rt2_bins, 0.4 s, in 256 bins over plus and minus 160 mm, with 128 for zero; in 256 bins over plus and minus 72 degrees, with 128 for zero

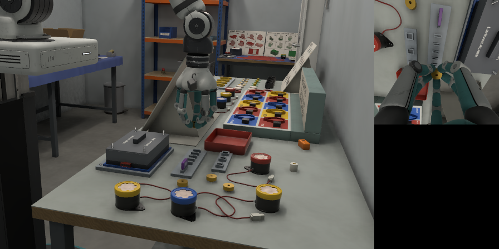R 542 32 902, -1 0 -100, -68 73 0, 20, tips 0 -18 146, 17 -6 145, 11 14 145, -11 14 145, -17 -5 146. Base. Camera 761 -900 1168, -24 93 -28, 97 26 4

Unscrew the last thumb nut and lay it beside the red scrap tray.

0 210 148 117 128 128 81 247 128 128 128 128 128 128 128 128 128 128 127 128 128 128 128 128 128 128
